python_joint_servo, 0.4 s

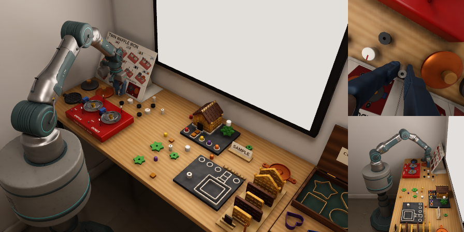R joints -30 58 78 0 43 13, 602 326 32, 0 0 -100, -29 96 0, 15. Torso joints 271. Base. Camera -216 -1058 1139, 52 57 -63, 74 -67 0
arm.servo_j([-0.519, 1.016, 1.363, -0.001, 0.757, 0.228])
arm.gripper.move(0.015)
torso.move(0.271)
base.move(0.000, 0.000, 0.000)

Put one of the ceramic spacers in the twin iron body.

arm.servo_j([-0.525, 0.838, 1.469, 0.010, 0.833, 0.254])
arm.gripper.move(0.008)
